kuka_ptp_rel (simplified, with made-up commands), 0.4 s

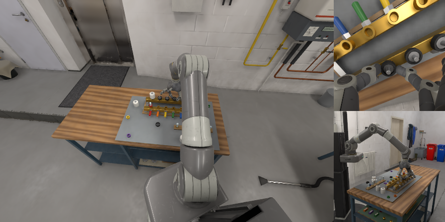R joints 23 53 6 74 -22 62 -63, 695 -222 101, 1 0 -100, 86 50 1, 30, tips 0 -29 175, 30 116 164, 0 24 177, -30 116 165. Torso joints 837. Base. Head -22 51. Camera 11 127 861, 59 -24 -77, -38 -92 0

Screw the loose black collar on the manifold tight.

PTP_REL {A1 -5.98, A2 0.03, A3 -9.85, A4 -0.03, A5 9.69, A6 -0.13, A7 38.26}
GRIP(14.7)
SET_thumb({thumb_x 0.0, thumb_y 1.1, thumb_z -0.3})
SET_index({index_x 0.0, index_y -9.6, index_z 6.2})
SET_middle({middle_x 0.0, middle_y -1.1, middle_z 0.1})
SET_ring({ring_x 0.0, ring_y -4.0, ring_z 2.9})
